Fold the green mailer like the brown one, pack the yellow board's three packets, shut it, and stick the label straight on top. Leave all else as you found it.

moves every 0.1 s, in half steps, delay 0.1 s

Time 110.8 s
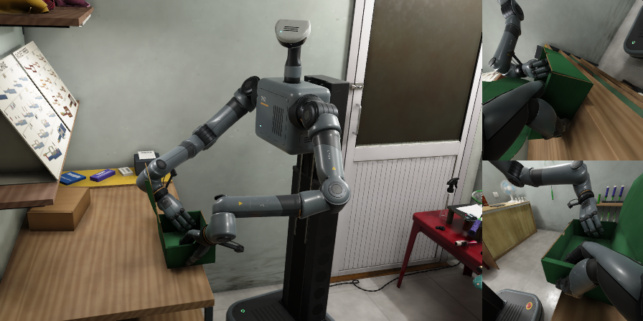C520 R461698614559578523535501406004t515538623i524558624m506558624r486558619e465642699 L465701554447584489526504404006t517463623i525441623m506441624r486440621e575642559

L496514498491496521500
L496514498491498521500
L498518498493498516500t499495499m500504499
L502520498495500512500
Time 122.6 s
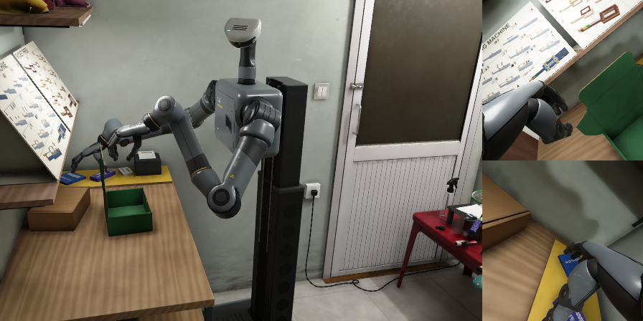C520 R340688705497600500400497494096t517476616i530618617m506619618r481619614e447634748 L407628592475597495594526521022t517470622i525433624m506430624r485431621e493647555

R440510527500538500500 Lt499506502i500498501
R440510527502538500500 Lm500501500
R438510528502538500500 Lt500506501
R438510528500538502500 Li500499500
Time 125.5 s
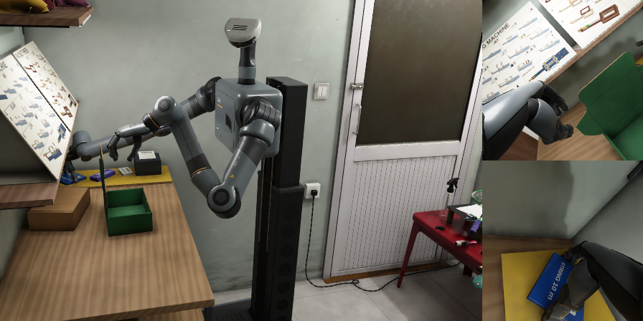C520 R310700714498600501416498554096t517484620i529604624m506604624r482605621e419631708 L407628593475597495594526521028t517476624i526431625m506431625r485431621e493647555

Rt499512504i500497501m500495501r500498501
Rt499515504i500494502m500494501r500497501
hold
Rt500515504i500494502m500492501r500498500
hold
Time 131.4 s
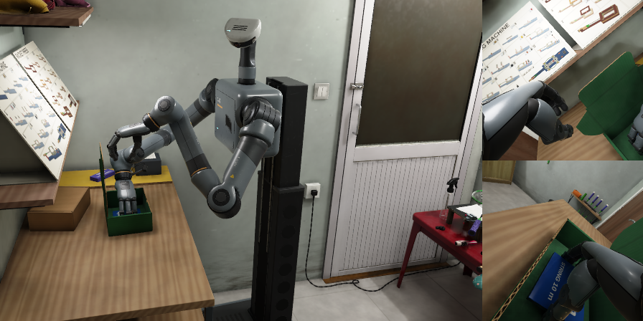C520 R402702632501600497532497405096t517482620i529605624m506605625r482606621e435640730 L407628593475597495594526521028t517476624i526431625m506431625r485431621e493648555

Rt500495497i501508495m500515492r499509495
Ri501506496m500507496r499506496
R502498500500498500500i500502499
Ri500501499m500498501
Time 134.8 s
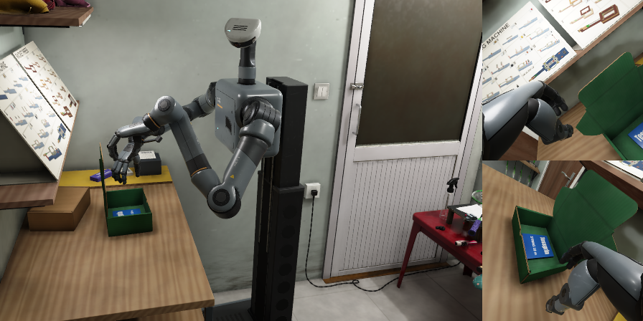C520 R392678670499600498450498414072t517501624i527590625m506590625r484590621e460622762 L407628593475597495594526521028t517476624i526431625m506431625r485431621e493648555

R465506550500536500500i500501500m500500501e526516502
R465506550500536500500i500502500m500501500e522516499
R465506550500538500500e520518497
R463504550502538500500t500499500
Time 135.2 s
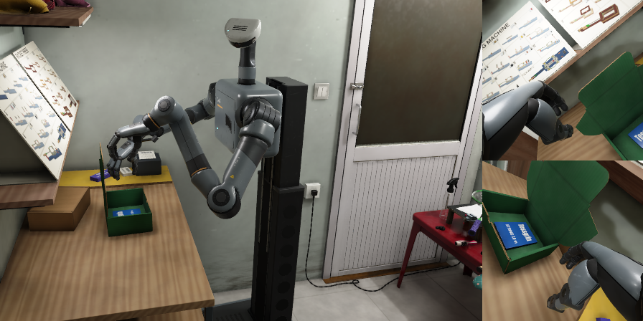C520 R385679681499600498428498430068t517505624i527589625m506590625r484590621e466625762 L407628592475597495594526521028t517476624i526431625m506431625r485431621e493648555

R463504550502536500500
R463504548500536500500
R463506550500536500500
R463504550500536500500
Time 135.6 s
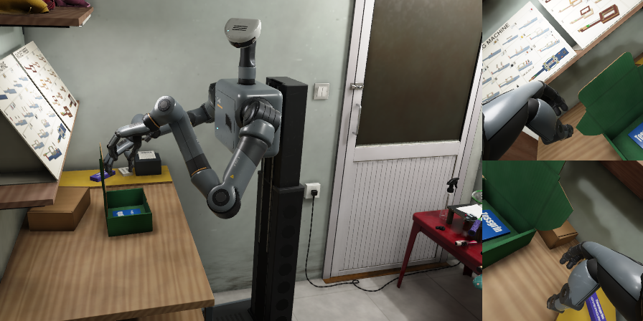C520 R377680692499600499412499453069t517504624i527589625m506590625r484590621e468629761 L407628593475597495594526521028t517476624i526431625m506431625r485431621e492648555

R463504548500536502500
R461504548502536500500
R459504548502536500500
R457504548500536500500
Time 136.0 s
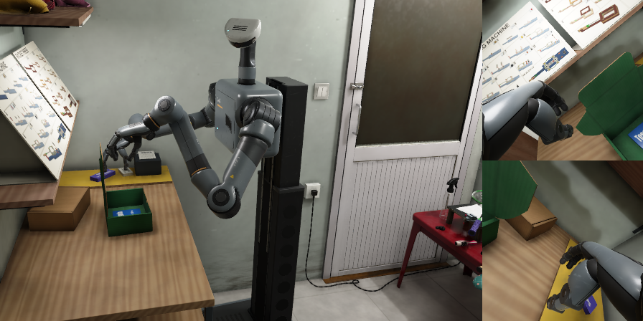C520 R368681703499600499402499479069t517504624i527589625m506590625r484590621e468634758 L407628593475597495594526521028t517476624i526431625m506431625r485431621e492648555

R459506548500538500500
R459504548500538500500
R459504548502536500500
R459504548502536500500
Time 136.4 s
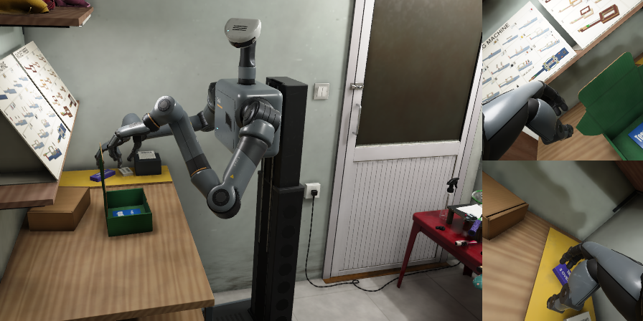C520 R359683713500600499400500506069t517504624i527589625m506590625r484590621e464638754 L407628593475597495594526521028t517476624i526431625m506431625r485431621e492648555

R459504548500536500500
R459504548500536500500
R459504548502536500500
R468504536502528500500
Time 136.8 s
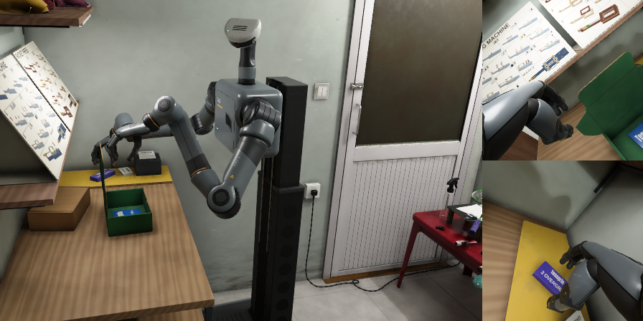C520 R350684724500600500406500533069t517504624i527589625m506590625r484590621e458640749 L407628593475597495594526521028t517476624i526431625m506431625r485431621e493648555

R485500517500514500500
hold
hold
hold
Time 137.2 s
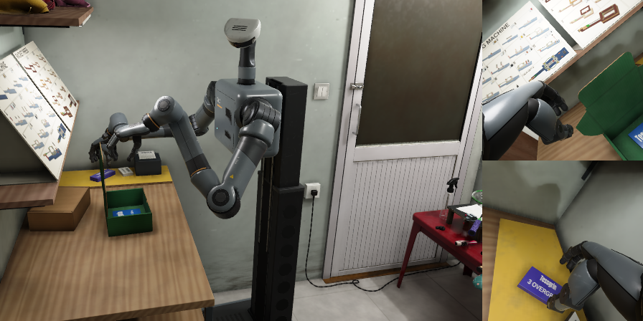C520 R346684728501600500411501545069t517504624i527589625m506590625r484590621e454641746 L407628592475597495594526521028t517476624i526431625m506431625r485431621e493648555

R502526494
R505552490
R506558492e508510492
R504546496t500502500i500497500m500497500r500497500
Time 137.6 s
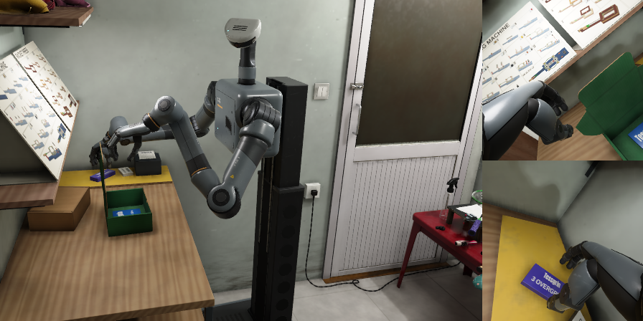C520 R347689727501600500411501545069t517504624i527589625m506590625r484590621e455643745 L407628593475597495594526521028t517476624i526431625m506431625r485431621e493648555

R502538498t500504500i499495500m500495500r500495500
R502532498i499495500m500495500
R500520500t500504500i499495500m500495500r500495500
Rt500504500i500495500m500495500r500495500
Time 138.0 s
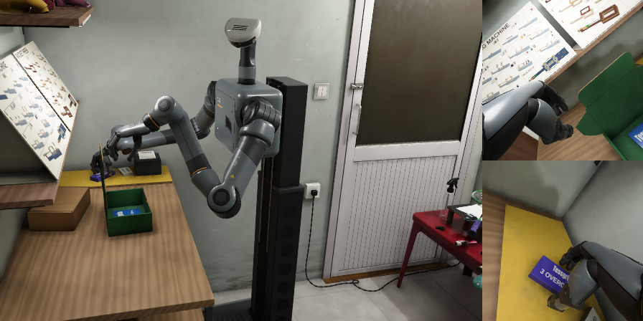C520 R347698727501600500411501545062t517507624i527585625m506586625r484586621e455644743 L407628593475597495594526521028t517476624i526431625m506431625r485431621e493647555

Ri500495500m500495500r500495500
Rt500504500i500495500m500495500r500495500
Rt500504500i500495500m500495500r500495500
Rt500504500i500495500m500495500r500495500
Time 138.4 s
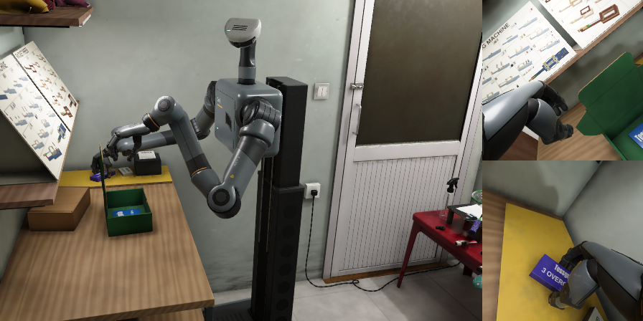C520 R347699727500600500411500545053t517511624i527579625m506580625r484580621e456644743 L407628593475597495594526521028t517476624i526431625m506431625r485431621e493647555

Rt500504500i500495500m500495500r500495500
Rt500499500i500495500m500495500r500495500
Rt499500500i500499500m500499500r500495500
Rt500506499i500498499r500499500
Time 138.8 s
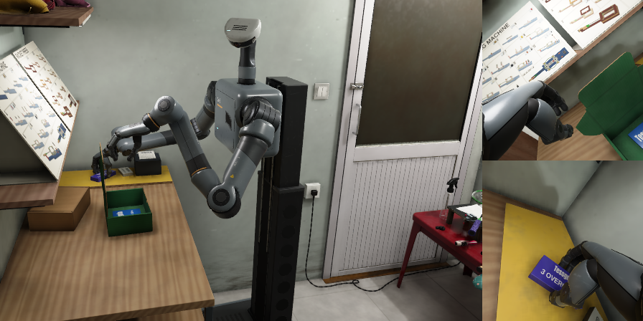C520 R347699727500600500411500545046t517513624i526575625m506575625r485575621e456644743 L407628593475597495594526521028t517476624i526431625m506431625r485431621e493647555

Rt500513498i500497499m500500499
Rt501516498i500494499m500497499r500499500
R500494500
R500468500i499491499m500494499
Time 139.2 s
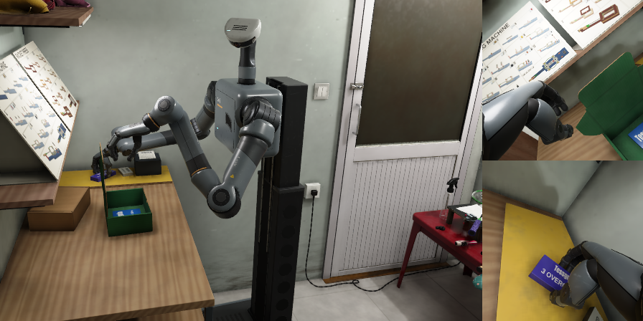C520 R347699727500600500411500545044t517515623i526575624m506576624r485575621e456644743 L407628593475597495594526521028t517476624i526431625m506431625r485431621e493647555

R502440498500498500500r500497499
R506430492m500495499
R513438483500498500500t501514498i499492499
R533456456502496500500
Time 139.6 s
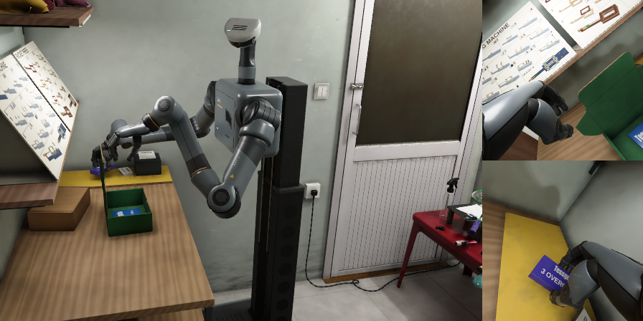C520 R347691726500600500410500544043t517515623i526574625m506574625r485574621e456642745 L407628593475597495594526521028t517476624i526431625m506431625r485431621e493647555

R552474429502492500500e522506505
R561484413500490500500e524510501
R563486410500490500500e518512497
R565488410500490498500
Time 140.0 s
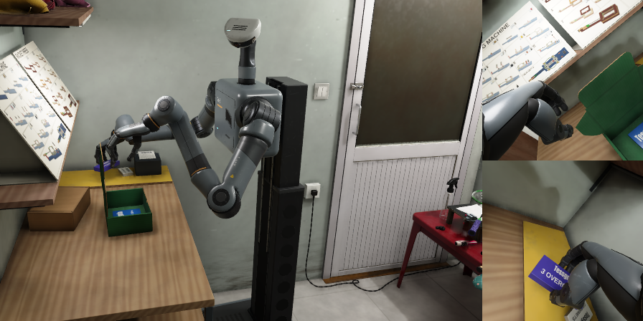C520 R357682713499600501408499540043t517515623i526574625m506574625r485574621e460643747 L407628593475597495594526521028t517476624i526431625m506431625r485431621e493647555

R565488410500490498500
R561490407500490498500
R558488405500490500500
R556486405500490500500e488516473
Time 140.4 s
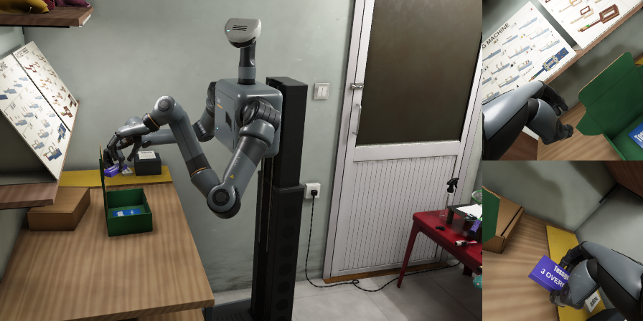C520 R371679694500600501406499533043t517514623i526574625m506574625r485574621e462647744 L407628593475597495594526521028t517476624i526431625m506431625r485431621e493648555

R554486403500490498500e482516469
R552488403500490498500e478518461
R552488403500490500500e479520453
R550494405500490500500e479522451
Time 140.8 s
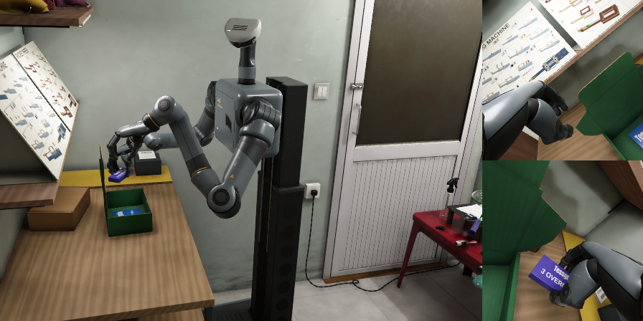C520 R383676673500600501403499526043t517515623i526574625m506574625r485574621e459651737 L407628593475597495594526521028t517476624i526431625m506431625r485431621e493647555

R546504402500490498500e477520445
R540518402498490498500e479520443
R536528402498488498500e485518443
R534532402498488500500e487516441
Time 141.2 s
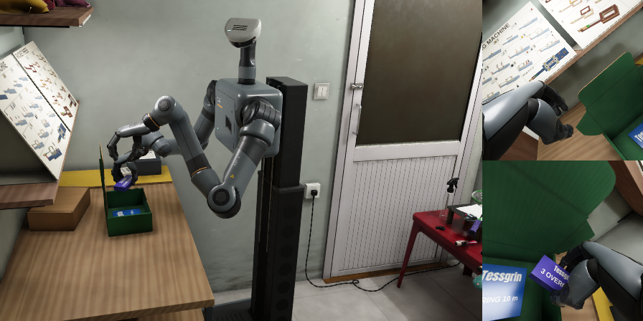C520 R393677652500600501402499519043t517515623i526574625m506574625r485574621e454655725 L407628592475597495594526521028t517476624i526431625m506431625r485431621e493647555

R531534408498488500500e491512445
R524550437498492500500e502510466
R514564467498496500500e509508488
R505564488
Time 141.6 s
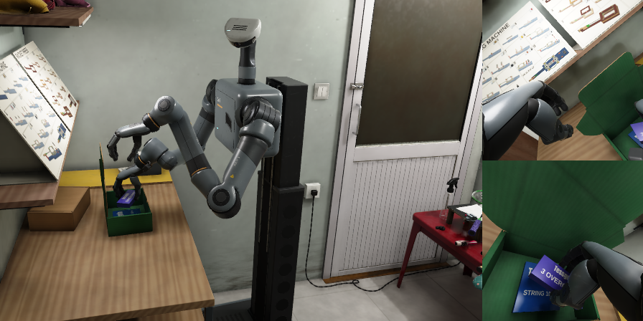C520 R400685633500600501401499511043t517515623i526574625m506574625r485574621e453658714 L407628592475597495594526521028t517476624i526431625m506431625r485431621e493647555

R500554498
R500538502
R500524502t500511499i500494499m500497499r500499500
Rt500504500i500498500m500499500
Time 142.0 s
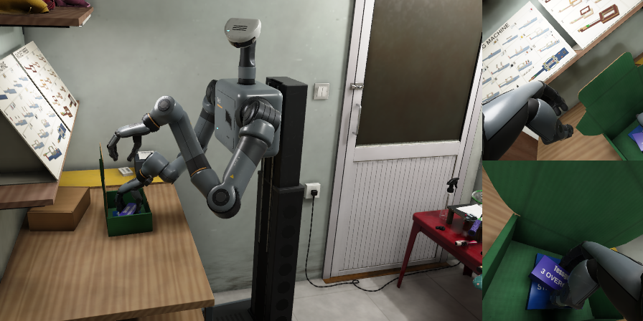C520 R400697631500600500401500510043t517515623i526574625m506574625r485574621e455659714 L407628593475597495594526521028t517476624i526431625m506431625r485431621e493648555

Rt500499500i500501500m500501500r500501500
Rt500499500i500502500m500502500r500501500
Rt500498500i500502500m500502500r500502500
R500502500t500498500i500502500m500503500r500503500
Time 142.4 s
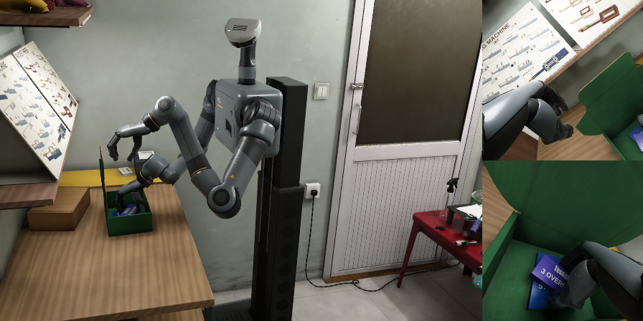C520 R400698632500600500401500510046t517513624i526576625m506576625r485575621e455659714 L407628593475597495594526521028t517476624i526431625m506431625r485431621e493648555

Rt500495500i501507500m500507500r499507500
Rt500491500i501512500m500512500r499512500
Rt500493500m500510500
Rt500497500
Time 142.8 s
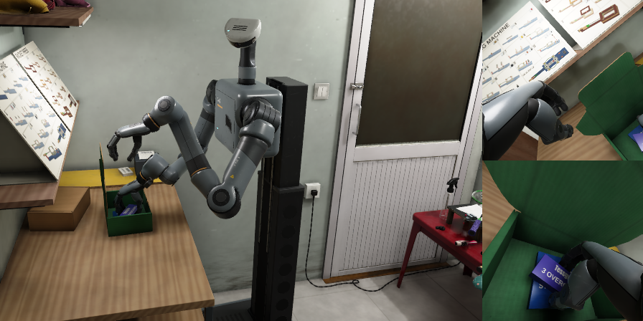C520 R400698632500600500401500510058t517508624i527582625m506583625r484582621e455659714 L407628592475597495594526521028t517476624i526431625m506431625r485431621e493648555

hold
hold
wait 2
R500456500
R500416504
